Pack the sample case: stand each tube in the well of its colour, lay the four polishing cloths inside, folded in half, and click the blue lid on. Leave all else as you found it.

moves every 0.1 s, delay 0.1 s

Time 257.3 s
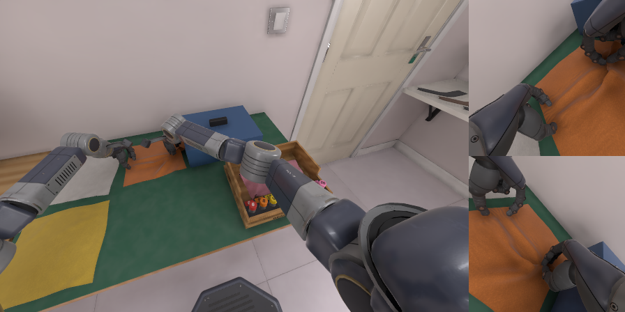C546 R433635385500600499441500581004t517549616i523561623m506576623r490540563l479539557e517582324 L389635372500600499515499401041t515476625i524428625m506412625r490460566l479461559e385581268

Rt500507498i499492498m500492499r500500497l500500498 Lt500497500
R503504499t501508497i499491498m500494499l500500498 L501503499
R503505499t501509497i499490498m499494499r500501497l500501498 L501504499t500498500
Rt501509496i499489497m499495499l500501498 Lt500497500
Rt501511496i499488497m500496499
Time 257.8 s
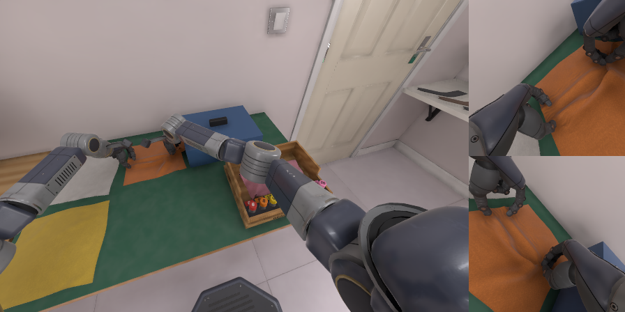C546 R432635385500600500441500581000t517551618i522560624m506565622r491540558l479540553e516582324 L389635372500600499515499401037t515473624i524428625m506413625r490460566l479461559e385581268

Rt501511495r499501499l500501499 Lt500496500
Rt501512494i499487496m500497499l500501499
Rt502513494i499486495m500496499r499501499
Rr500502499 Lt500495499
Rt502512494
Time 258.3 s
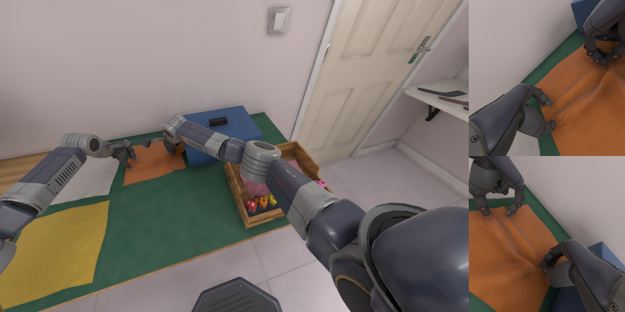C546 R433635386500600500442500581000t516553619i524558624m506563622r490542556l478542551e516582325 L389635372500600499515499401037t515472625i524428625m506413625r490460566l479461559e385581268

Rt502512494i497487496m500495499
R502505496 Lt500497500
Rt502513493
Ri497486495m500494498 L501503498t500498500
Rt502514493 Lt500496500
hold
